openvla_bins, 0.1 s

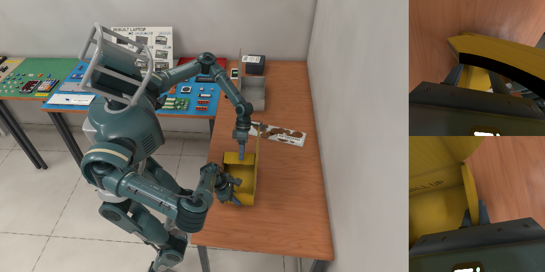R 139 269 1254, 57 64 52, -16 70 -69, 9. L 168 85 1360, -2 96 27, -18 26 -95, 59. Base. Camera 1099, -8 -71 -70

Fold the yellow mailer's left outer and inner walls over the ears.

128 128 128 128 128 128 0 127 132 131 139 133 120 125 128 128 128
